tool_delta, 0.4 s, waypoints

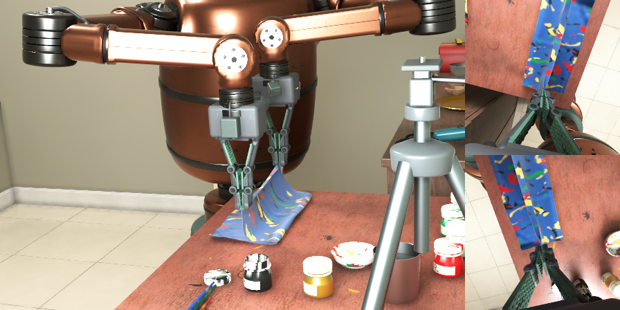R -8 424 1274, 0 100 0, 94 0 -33, 2. L 77 415 1515, 1 100 0, -94 1 33, 2. Camera 511, -2 26 97, 100 7 0

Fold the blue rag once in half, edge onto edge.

R501475526500500500498 L500524528499501500498
